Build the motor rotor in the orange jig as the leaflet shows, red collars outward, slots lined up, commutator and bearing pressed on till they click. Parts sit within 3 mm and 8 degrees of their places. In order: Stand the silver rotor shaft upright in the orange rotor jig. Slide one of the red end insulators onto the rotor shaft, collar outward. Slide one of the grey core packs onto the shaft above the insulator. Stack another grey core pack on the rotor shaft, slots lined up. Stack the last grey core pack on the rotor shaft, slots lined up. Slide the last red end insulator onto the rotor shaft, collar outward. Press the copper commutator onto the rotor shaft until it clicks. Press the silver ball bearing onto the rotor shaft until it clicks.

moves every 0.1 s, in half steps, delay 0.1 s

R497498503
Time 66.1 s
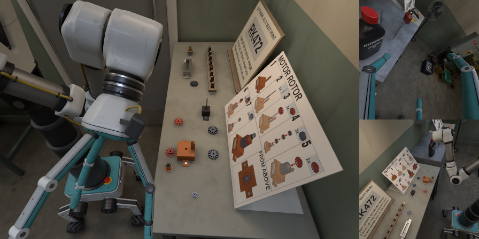C549 R463577267475559423404473511175t500404700i583548700m417548700e431605355

B501505500
B505518500
B509533500
B512541500
B511539500
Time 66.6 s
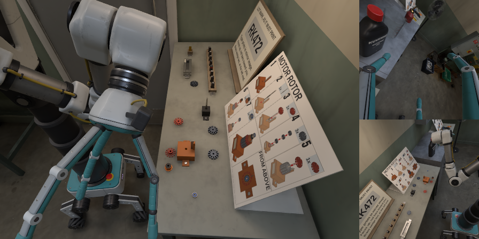C549 R465578274474559423404473511175t500404700i583548700m417548700e431605362

B508527500
hold
hold
hold
hold
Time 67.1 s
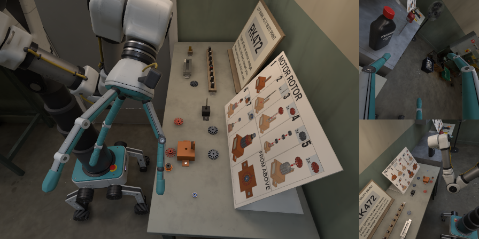C549 R466577286474558423404473512175t500404700i583548700m417548700e434605374

R500498500
hold
hold
hold
hold
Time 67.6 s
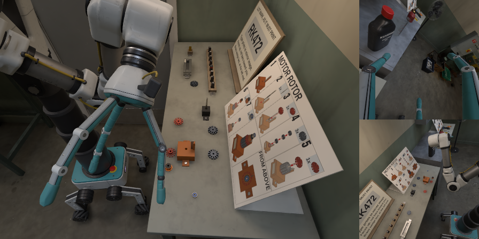C549 R467577284475559423404473511175t500404700i583548700m417548700e434605373

hold
hold
R501498507495494504500t500504500i496498500m504498500
R507498515489488506500t500510500i491495500m509495500
R514500527479476512500t500512500i490494500m510494500
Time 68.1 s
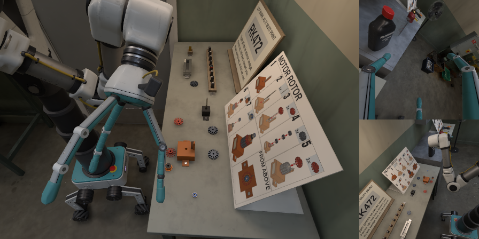C549 R467577285475558422404473510173t500407700i581547700m419547700e433605373

R520502538471466518500t500511500i491494500m509494500
R529504549459452526500t500511500i491495500m510495500
R535506559450440533500t500511500i490495500m510495500
R540508568441432538500t500511500i490495500m510495500e329576464
R542510571435426540500t500511500i490494500m509494500e315572434
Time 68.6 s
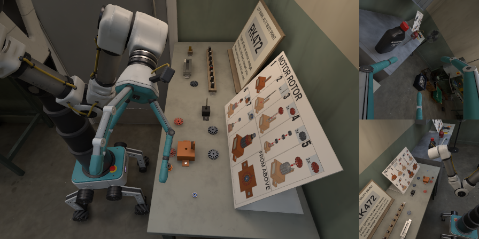C549 R473577291492535407409459493135t500426700i564537700m436537700e417614375

R544512573432422540500t500511500i491494500m509494500e311562404
R542514571430420541500t500511500i490494500m510494500e315546377
R540516571429420540500t500511500i490494500m510494500e323528352
R535516569429422540500t500511500i490494500m510494500e337508328
R536514566428422538500t500511500i490494500m510494500
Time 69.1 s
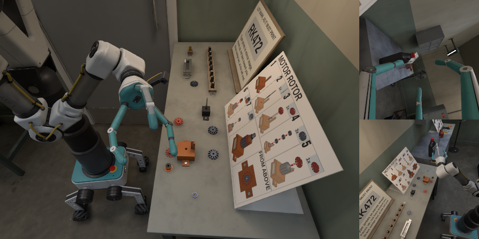C549 R485576305538494408433429477098t500445700i548528700m452528700e382625358

R535514565427422536500t500512500i490494500m510494500
R534512560424422533500t500512500i490494500m510494500
R532512559422422530500t500512500i489494500m511494500
R533510556421424526500t500512500i489494500m511494500
R531510554420426522500t500513500i489494500m511494500
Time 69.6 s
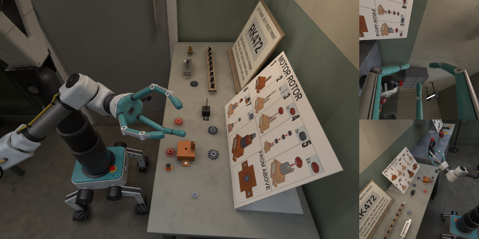C549 R494577317577472443459409489065t500462700i534519700m466519700e358619318

R533510553419426514500t500513500i489494500m511494500
R533508550418426507500t500513500i489494500m511494500
R533508550416428498500t500506500i490495500m509495500
R535508549416428491500t500505500i495497500e571352360
R536510551416430483500t500505498i496497498m505497498e608346373
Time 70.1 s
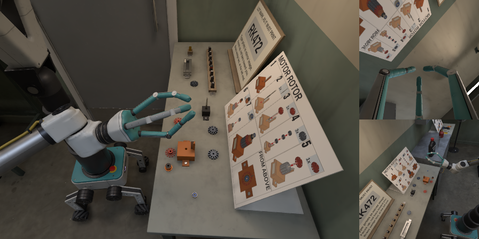C549 R502578332593464511462411526024t500482700i516509700m484509700e358592278

R537510552417430477500t500502500i499499500m501499500e644334386
R537508552419430470500e658350415
R534506552420432465500e645390450
R530508553423432462500e623444483
R526510554423434462500e607486505
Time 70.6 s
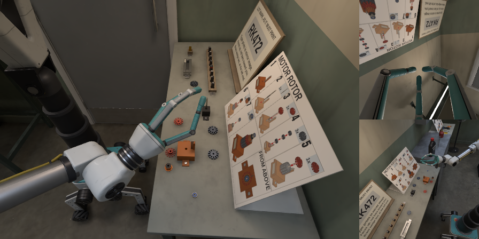C549 R508580344572470563436437543020t500484700i514508700m486508700e382565258

R525514557422434461500e607512521
R526518561420436459500e614528536
R527522565418436459500e624536548
R528524570416436460500e639536563
R529528574414436461500e651518568
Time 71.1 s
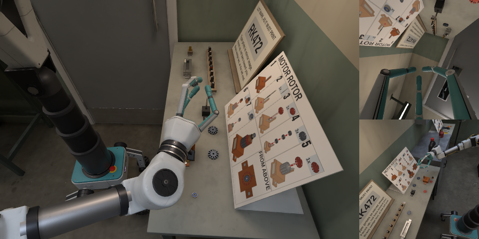C549 R511585358528501596405484528020t500484700i514508700m486508700e403567262

R531532576413436460500
R529534577412436458500
R529532580411434457500
R528534583408434456500
R528540585407432455500
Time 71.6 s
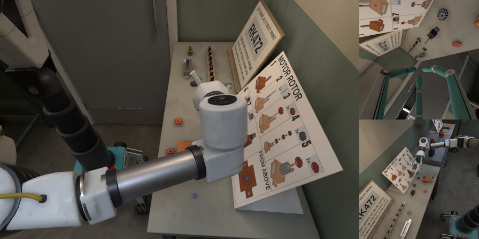C549 R515595372494551586402515484020t500484700i514508700m486508700e432566276

R527544584407434455500
R524548584408436456500
R520548579413440460500
R517546571421446463500
R515544563432454467500
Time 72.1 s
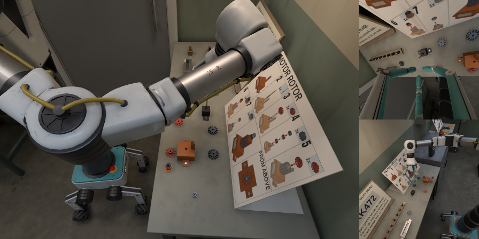C549 R519608385487592537426516435020t500484700i514508700m486508700e459553299

R509538552445462473500
R506530542457470478500
R503520529469478484500
R502512519480486488500
R499506511489492493500
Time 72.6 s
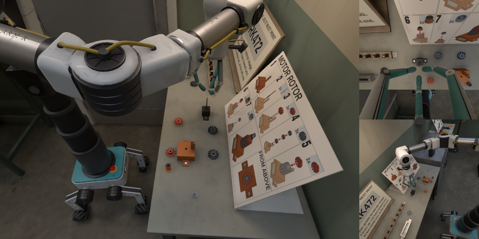C549 R522616392498600503444502417020t500484700i514508700m486508700e469546317

R498502507
hold
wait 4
R497496505
R495496507
hold
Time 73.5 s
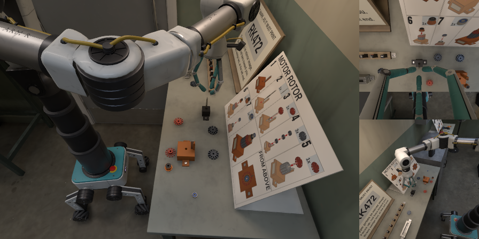C549 R522616392500600500446500416020t500484700i514508700m486508700e470546320

hold
hold
hold
R496508501
R493522501
R492542499
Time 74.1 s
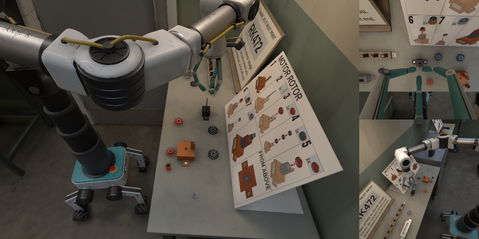C549 R522616393500600500446500416020t500484700i514508700m486508700e470546320

R493558501
R494562499
R496560501
R497546503
R497534503
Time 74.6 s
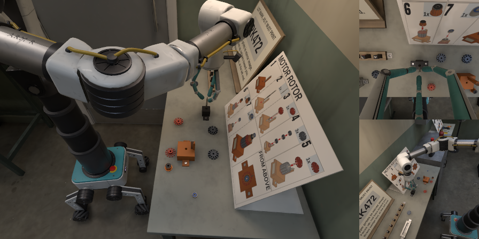C549 R521626393500600500446500416020t500484700i514508700m486508700e469550320

R497520503
hold
hold
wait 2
Rt500506500i495497500m505497500
hold
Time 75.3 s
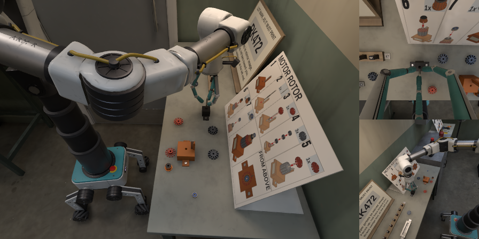C549 R521631393500600500446500416020t500484700i514508700m486508700e469553320

Rt500506500i495497500m505497500
Rt500506500i495497500m505497500
Rt500506500i495497500m505497500
Rt500506500i495497500m505497500
Rt500503499i495497498m505497498
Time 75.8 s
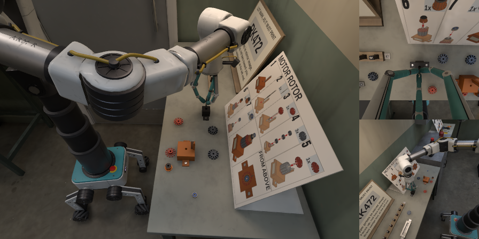C549 R521631393500600500446500416003t500493700i507504700m492504700e469553320

R498498501t500507496i490494495m510494495
Rt500511494i485491492m515492492
Ri485492493
hold
hold
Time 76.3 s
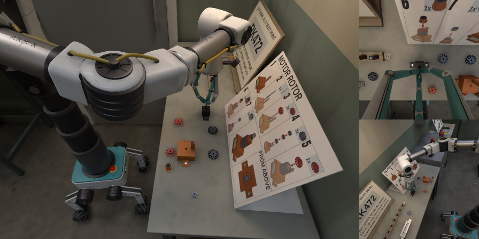C549 R521631393500600500446500416001t500495699i506503700m493504699e469553320

R497482503t500509497
R497468503
R498448501
R496436498
R487432477i485494494
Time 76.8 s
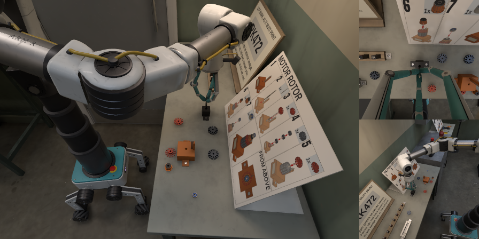C549 R521628393500600500446500416001t500495699i506503700m493504699e469551320

R475436451
R459456415
R448476388
R438496370498500501500
R435504362
